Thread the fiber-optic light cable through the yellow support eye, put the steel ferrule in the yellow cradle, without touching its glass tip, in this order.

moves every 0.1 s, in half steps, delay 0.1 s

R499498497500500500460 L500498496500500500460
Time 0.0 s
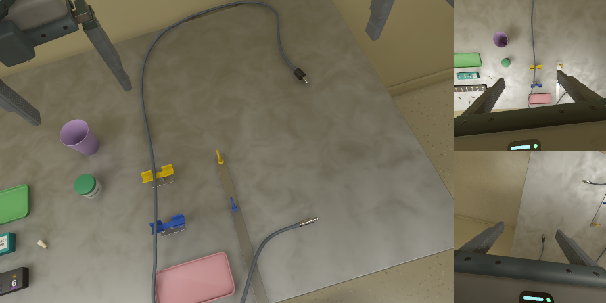C564 R563599344500600500406500466128e630545291 L438591313500600500594500535128e422537229

R493500490498514499460 L501504494500500500460
R485506480496534498460 L504512491498502499460
R470516465494560499460 L507526484496504498460
R455524449491582500460 L509540475496506498466
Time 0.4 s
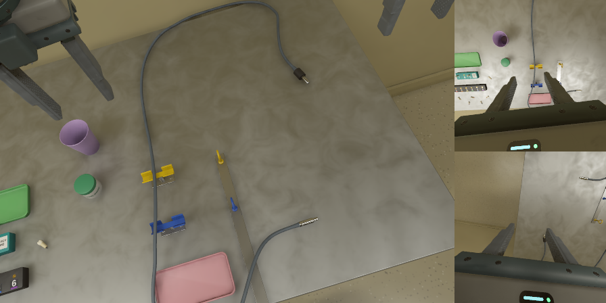C564 R561600342500600498402500482049e629544292 L438593312500600499594500534047e422538229

R445532438488596501484e479492504 L511552470495506498500
R440536434488604501500e482490501 L512558468495506498500
R440536434488606503500e487490499 L514558469495506498500
R441538436489606506500e494494499 L512558468494506499500
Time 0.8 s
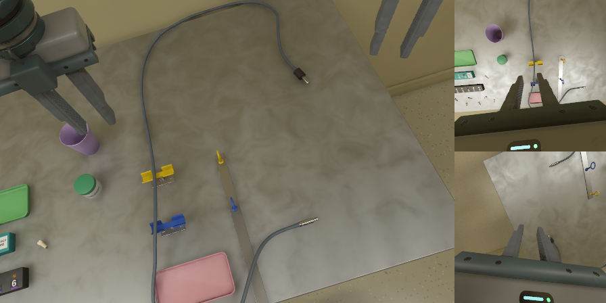C564 R552606331497600492408500539033e627542291 L440603307501600496595500530034e417542227

R443538437490606508500e503496497 L513560471494506499500
R444538440491606511500e507492494 L513560471494504499500
R444538440492606512500e510490492 L512560473495504498500
R446538440494606513500e508482488 L512560473495506498500
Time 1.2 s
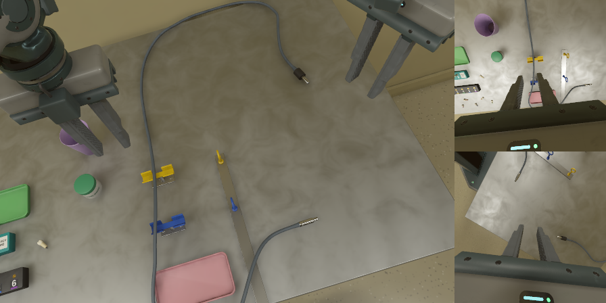C564 R542613321487599492449500586033e628540290 L443613302501600492596501527034e414545227

R447538441496604514500e505476485 L510560472493506497500
R451538443498602514500e497466481 L510560472495506498500
R454538446498600514500e481454478 L511556476495506498500
R458536448501596513500e462436472 L510554478495506498500
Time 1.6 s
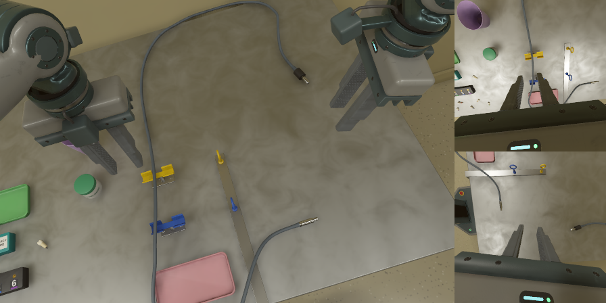C564 R533620312477597502507500600033e628534286 L444624298502599489597500524034e411550227

R461534450501590512500e441428469 L509552480
R465534451504584511500 L508550482496504498500
R468534455505582509500 L507550484496504500500
R471534456506580507500 L505546485496504500500
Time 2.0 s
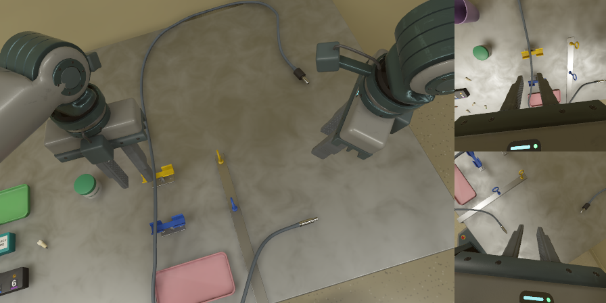C564 R527627304476596516556500583033e616521280 L446633295503599486598500521034e410555227

R473532457506578507500 L506546487496504498500e502524514
R473532457507576508500 L506546487496504498500e501522512
R473534457508576506500e368468471 L505544489496504498500
R474536455509578504500e384504500 L504540491496506498500
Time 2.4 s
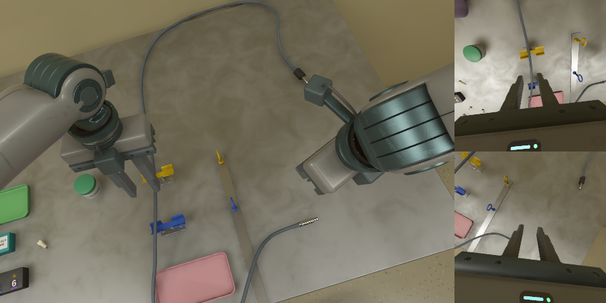C564 R522633297483594530587500550033e595510273 L447641294503598483598500519034e410558229

R474538455507580503500e399542529 L502536495496506498500
R473544453510588502500e393564544 L503530497496504500500
R471550447512596503500e362562524 L503522497496502500500
R471556443513602499500e335556496 L503512497
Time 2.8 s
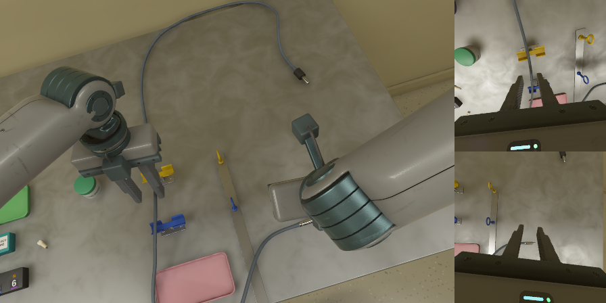C564 R517640289500592539600499501033e575518277 L447647293503598480599500516034e410561231

R471560443514604498500e328552473 L502504496498502499500
R477560448513606495500e344560472
R484560458511604494500e369568479
R493548471509594495500
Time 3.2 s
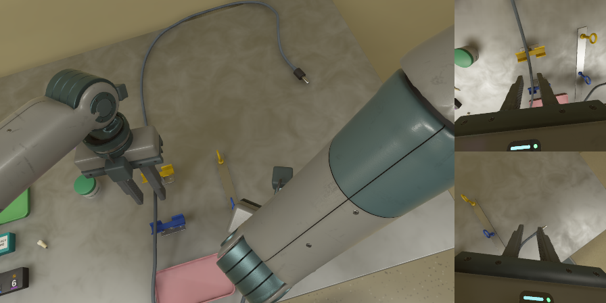C564 R512651280527588538582499443033e548527272 L447648293503598479599500515034e410562231

R499536482506576496500
R502518490503548497500
R502508495503524499500 L503496499
hold
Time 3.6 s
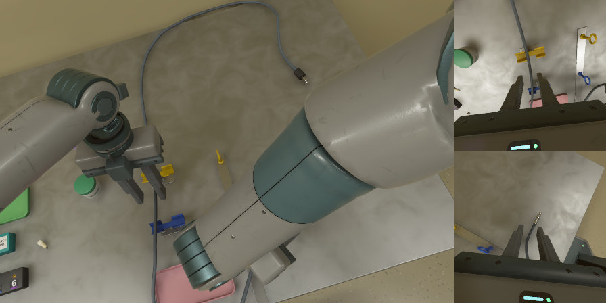C564 R512656278541587528557500418033e540534272 L447648293503598479599500515034e411562231

hold
hold
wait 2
R504496500 L503498497
L503496497
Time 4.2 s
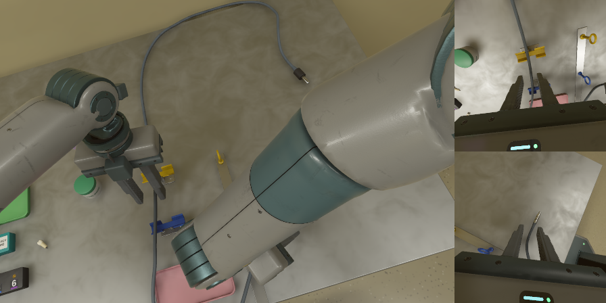C564 R512656278541587528556500417033e540534272 L447648293503598479599500515034e410562231

hold
L503496497
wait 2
L503498499
R503500497500498500500 L503500499
R503504497500496500500 L503504499
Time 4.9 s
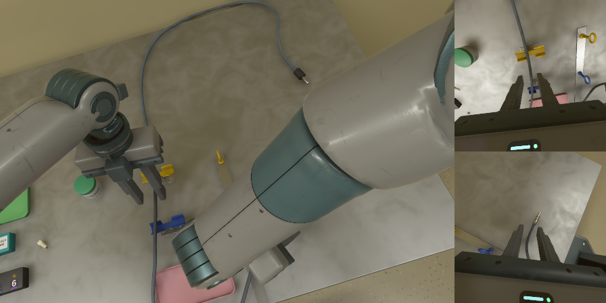C564 R512655278541587528556500417033e540533272 L447648293503598479599500515034e410562231

R503508497500492500500 L503510497
R501510498500490500500 L505512498
R501510498500490500500 L504512500
R501510498e498516510 L504512500
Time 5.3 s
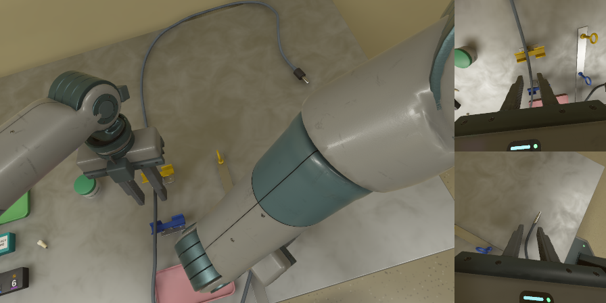C564 R512657278540587530560500420033e539534272 L447650293503598479599500515034e410563231

R503510499e501522518 L502512501
R503512499e505526524 L503512499
R503512499e505528524 L502512501
R503510499500500500500e504526520 L504510500
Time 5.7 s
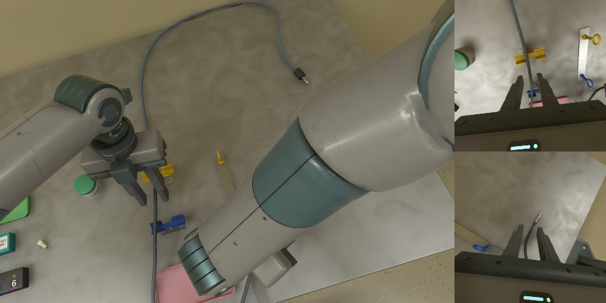C564 R512659278539587531562500421033e540537274 L447652293503598479599500515034e410564232

R501510498
R501510498
R503512499
R503512499
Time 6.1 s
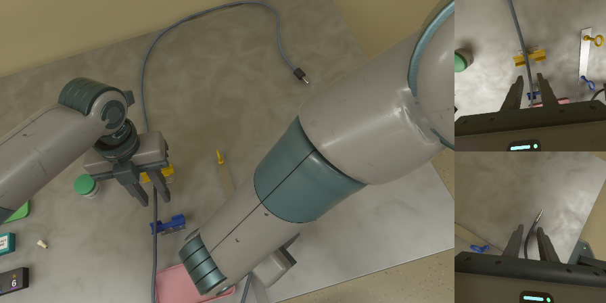C564 R512661278540587531561500421033e540540276 L448653293503598479599500515034e411565232

R503498499
hold
hold
hold
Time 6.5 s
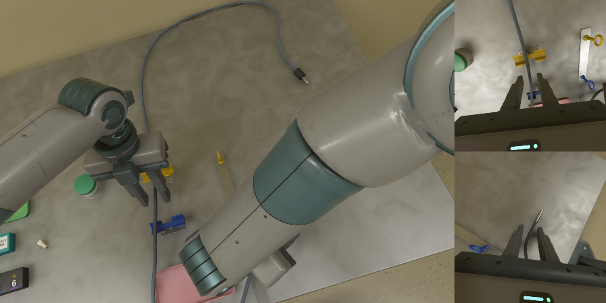C564 R512661278540586531561500421033e540540276 L448653293503598479599500515034e411565232

hold
hold
R503498499500500500467 L503498499500500500466
hold
hold
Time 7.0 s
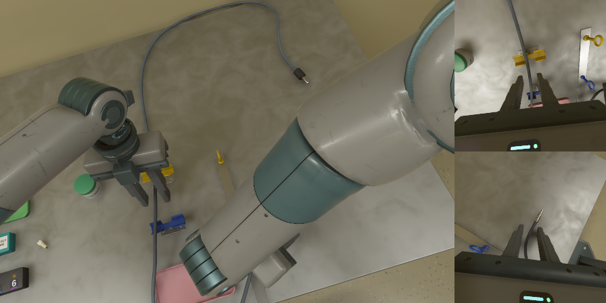C564 R512661278540587531562500421014e540540276 L448653293503598479599500515011e411565232

hold
hold
hold
hold
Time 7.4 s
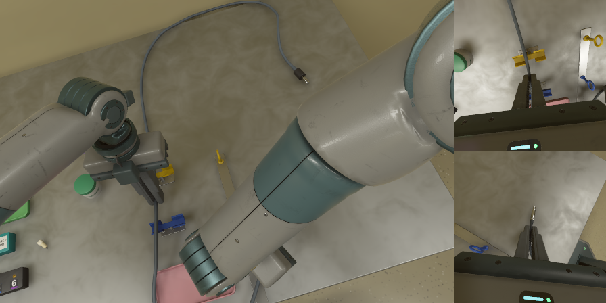C564 R512661278540586531561500421006e540540276 L448653293503598479599500515006e411565232

R511490496500496500500 L501486498
R520480496500494500500 L503470499500498500500
R536462494500486500500 L504444500500496500500
R550446496500478500500 L506426501500494500500
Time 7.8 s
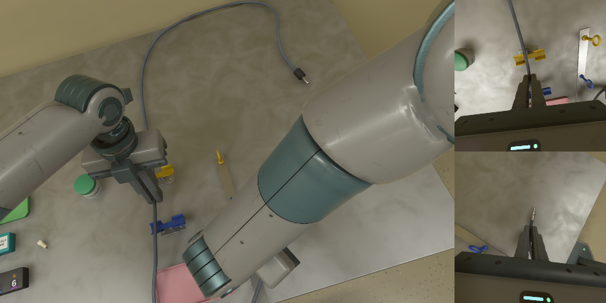C564 R514659278539587532564500423006e542537276 L448649293504598479599500516006e411563232

R564432500500468500500 L512412503499490502500
R574426507501458498500 L519408506499486502500e521456503
R580424518501446498500 L531414509499482502500e527456508
R582426528501434498500 L542424510500480500500e530460511
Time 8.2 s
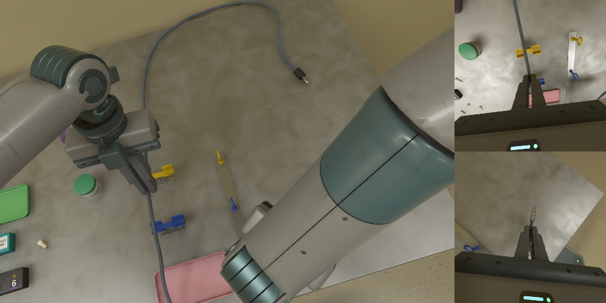C564 R526647279530586540580500440006e556524275 L450635294505598479597500523006e413556231

R576430541501422498500 L551442510500478500500
R570436549501414498500 L557458510500474500500
R557444559503410499500e691470514 L558480508500472500500
R543454565502406501500e705490511 L558500508500472500500
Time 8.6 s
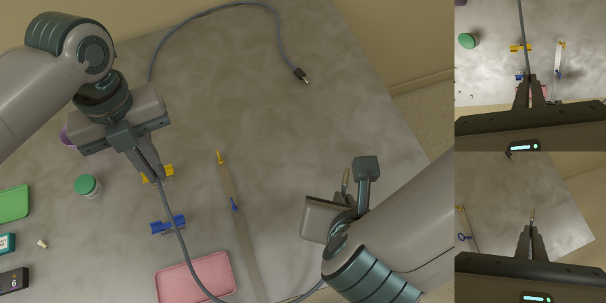C564 R538636287508586550599500485006e584515276 L459627296507598480593500537006e417551233

R526464573502406501500e704510509 L554522502500472500500
R509472577502404501500e694528504 L548542500501474498500
R492480577502408501500e661538502 L541560497501476498500
R477488575502410501500e621536499 L534572493501478498500
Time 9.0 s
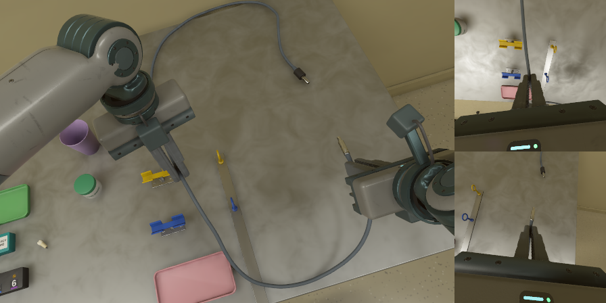C564 R540631300480586547592500540006e617517277 L467633297511598482586500551006e419552235

R465496568502418501500e574530502 L526574492500482500500
R462504560502426501500e538526508 L518574490500486500500
R457508551502432501500e518530519 L513568491500488500500
R457512542502438501500e512544532 L509564489
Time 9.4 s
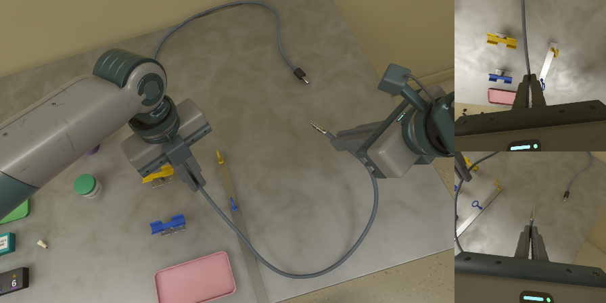C564 R534631311461586533565500576006e627522277 L471646296512598482580501559006e419558238

R455516537504442502500e516568547 L509558491503494499500
R452520533503442503500e526598560 L506552492503496499500
R447526531501440503500e524628572 L504550491500496500500
R442532527501438503500e515644575 L501546492
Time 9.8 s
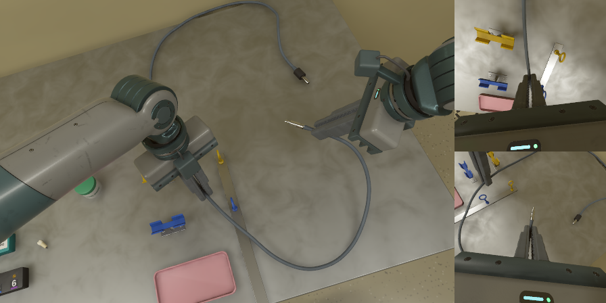C564 R526635318452586518535500594006e631535286 L472656295513598484578500562006e418562238

R439538523501438503500e490636570 L501534494500498500500
R435540517501440503500 L500518496501496498520
R434538510501446503500 L501498498500484496500
R435536504502452501500 L501484498496468489500
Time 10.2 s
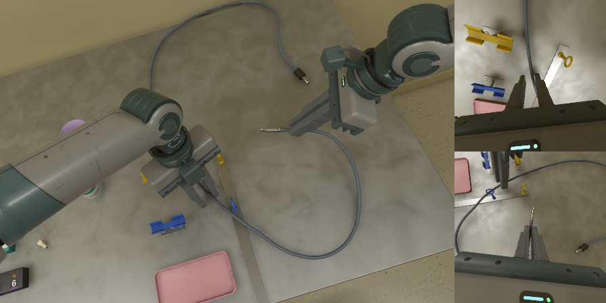C564 R515642322448585500501500600006e627556297 L473660294514598484576500564026e418565239

R439534499502460501500 L500470504495450482500
R444530497501468503500 L500458511493436477500e464504468
R449526492501476503500 L495446520492430474500e462498463
R457522489501482503500 L493440530492426474500e466498467
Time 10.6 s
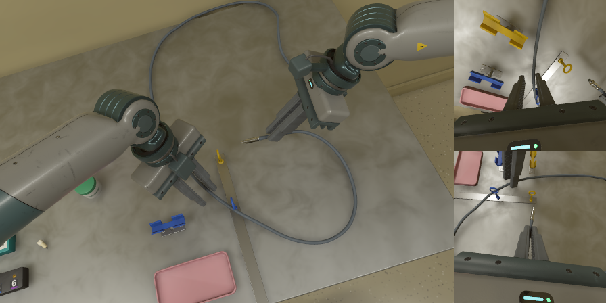C564 R505648322448585489480500598006e618566302 L473654296530594487550495586026e412565234

R464516488502488501500 L487442543493426473500e467504470
R472514490500492500500 L485450553493426473500
R480510491499494502500 L481462557493428473500
R487506494 L481472557492430474500
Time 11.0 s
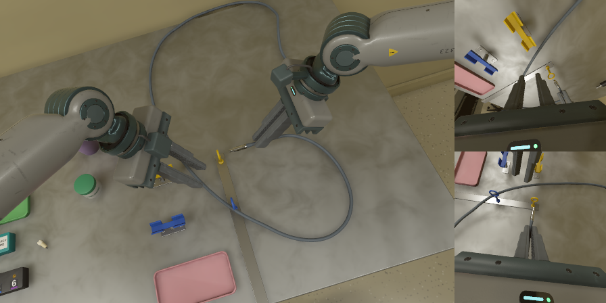C564 R500651320449585486474500597006e612569303 L470645305548588500508495600026e406565228

R494502495 L485482548493438477500
L489488534495450482500e485508485
L494494517498468490500
hold
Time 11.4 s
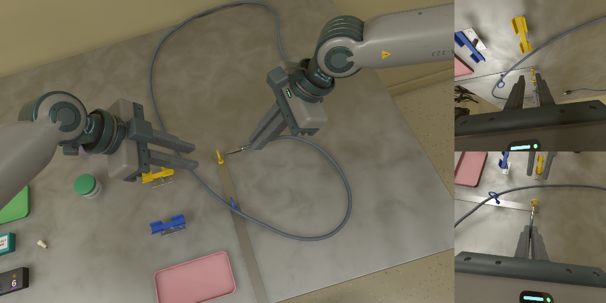C564 R499651320448584486473500596006e612570304 L467643312555582513476500597026e403566224

L500498500501496498500
hold
hold
hold
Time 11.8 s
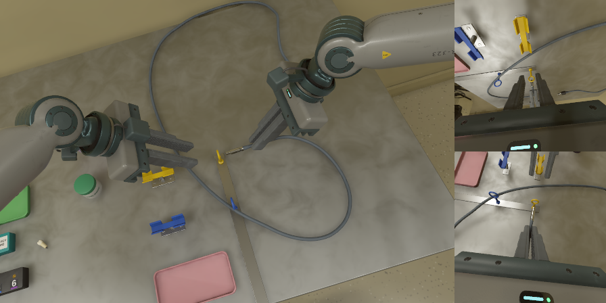C564 R499651320448584486473500596006e612570304 L467643312556582515474500597026e403566224

hold
R502496496
R500496496
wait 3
R501498498
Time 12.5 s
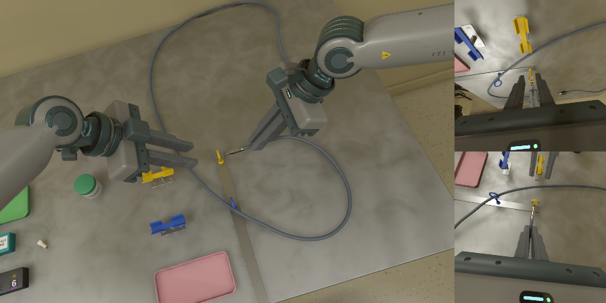C564 R499651319448584486473500596006e612569304 L467643312556582515475500597026e403566224

R500498500500498504500 L503498499
R497496501499498506500 L505498498
R494498499 L509498500
R489498495 L513500501
R484498493 L516502503
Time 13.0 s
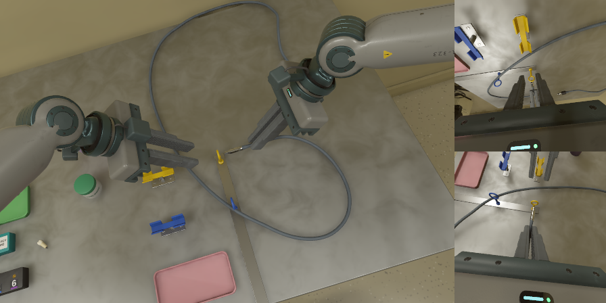C564 R498651320446583485473500596006e612571304 L468643312556582515475500597026e403566224

R477496492 L519504502
R473496492 L523508504
R471498491 L523510502
R469498491e463496503 L523514504
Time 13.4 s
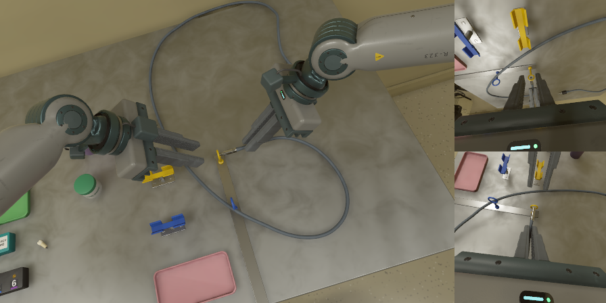C564 R494651319446583485473500596006e608571304 L471645313556582515475500597026e404567226

R467498490e463498503 L521516503
R466496489 L519520502
R468500488 L515520500
R472498490 L511520500
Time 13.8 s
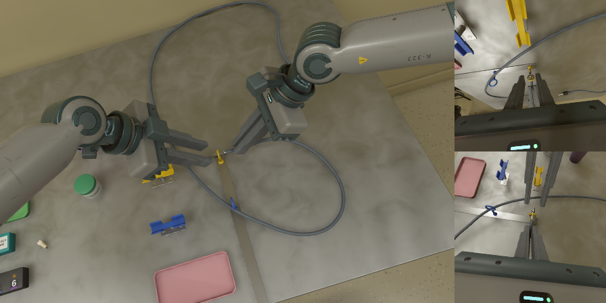C564 R488651317446583485473500596006e602570305 L475648314556582514475500597026e406568228

R474498490 L508516501
R481498494 L506510501
R487498494 L505506498
hold
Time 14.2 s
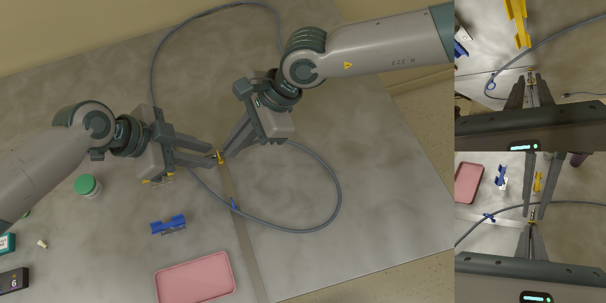C564 R484651316446583485473500596006e599570305 L476651314556582515475500597026e406570229

hold
L501498498
hold
R501498498
hold
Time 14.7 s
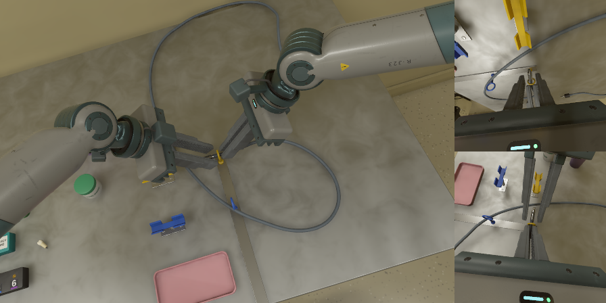C564 R483651316446583485473500596006e599570305 L476651314556582515475500597026e406570229

hold
L501498498499500502474
hold
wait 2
R501498498500500500522
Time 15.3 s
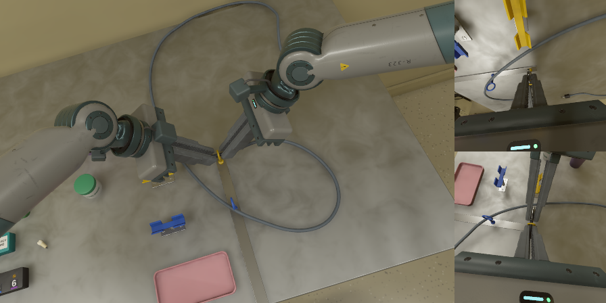C564 R483651316446583485473500596006e599570305 L476651314555582514475500597009e407569229

hold
hold
hold
hold
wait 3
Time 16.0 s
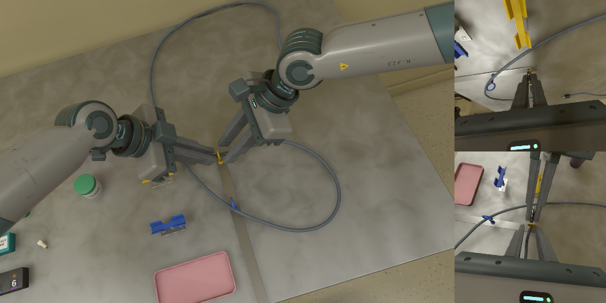C564 R483651316446583485473500596028e598570305 L476651314555582514475500597009e407569230

R505490498 L497498497
R512478499 L487496494
R523454502 L470490489501498503500
R537430506 L446480484499498508500e488482482
R548412511 L420474477497500512500e484476473
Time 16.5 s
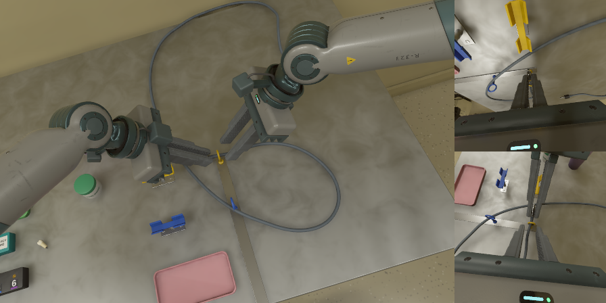C564 R486645316446583485473500596028e602567304 L471650313554583515474500597009e405568227

R553404513 L400472473e474486464
R556408512 L386478466498500510500e468494459
R552418510 L376486464496500514500e470490456
R544434509 L376492464494500517500e478488466
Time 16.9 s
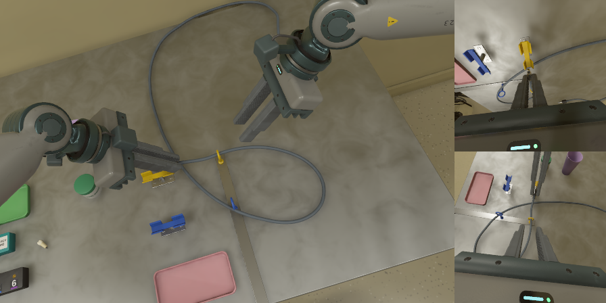C564 R495629319446583485473499596028e612560301 L453647308548587513474500597009e399565219

R534454507 L382494469494500519500e485488474
R523472504 L400496473494500517500e489490480
L424498479495500515500
R504494500 L461496489499500508500
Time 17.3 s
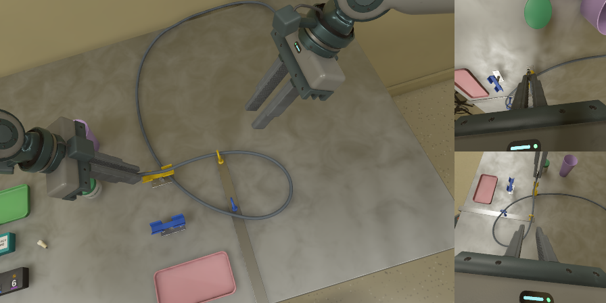C564 R500624320446583485473500596028e616558300 L435646303540591510474500597009e396563214

L501500498501500498500
L542504508504500486500
L576508517507500475500
L585508521509500471500
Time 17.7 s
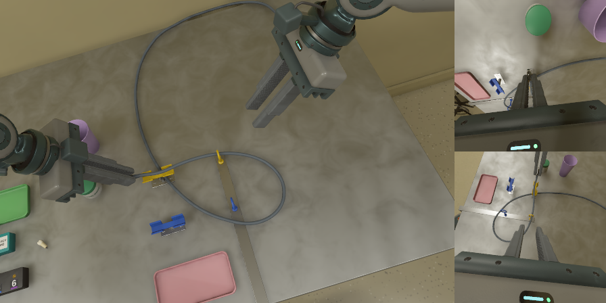C564 R500623320446583485473500596028e616558300 L439647304544589511475500597009e396565214

L573506518507498475500
L550502511506498483500e502528514
L527498503502500490500e505510509
Le505506509
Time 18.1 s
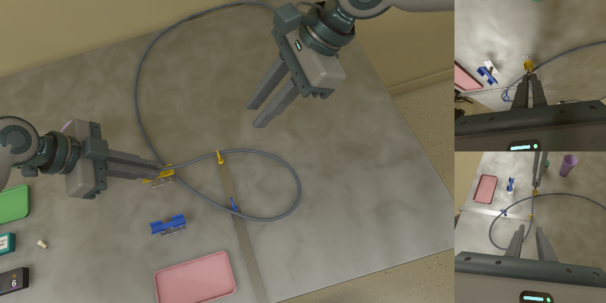C564 R500623320446583485473500596028e616558300 L449648307555583514474500597009e396570216

hold
hold
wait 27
L501494503499480508500
L504488506496460518500e503462493
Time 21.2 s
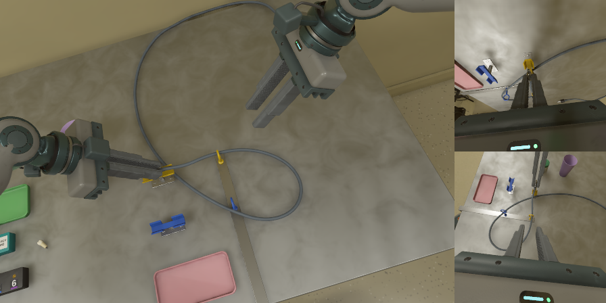C564 R500623320446583485473500596028e616558300 L449648307555582514475501597009e396570216

L507486508492446527500
L512486508488442527500
L514490508483442528500
L514494508482442525500
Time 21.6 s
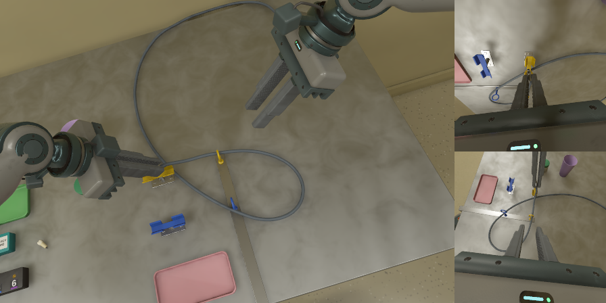C564 R500623320446583485473500596028e616558300 L450646308537590523447500585009e400557216

L515494507483446523500
L512494503486454518500
L509494500488466512500
L505496498
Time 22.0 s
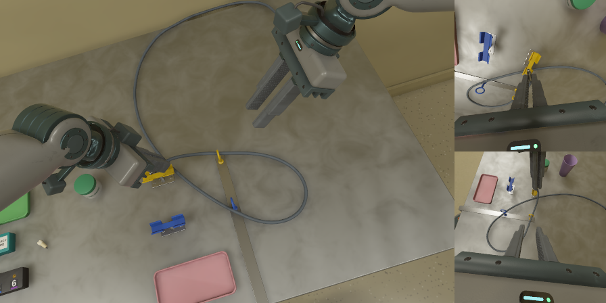C564 R500624320446583485473500596028e616558300 L452646310519596522424500565009e411545223

L499500497500500500500
L495502496507516494500
L491504491515534487500e449552473
L489504491520548480500e433574463
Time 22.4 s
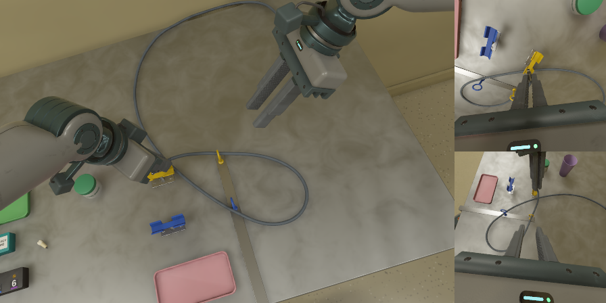C564 R500624320446583485473500596028e616558300 L452646309519596522425500566009e408547221

L487506490520556476500
L487504490519558473500
L489506491517556472500
L491504491514552473500
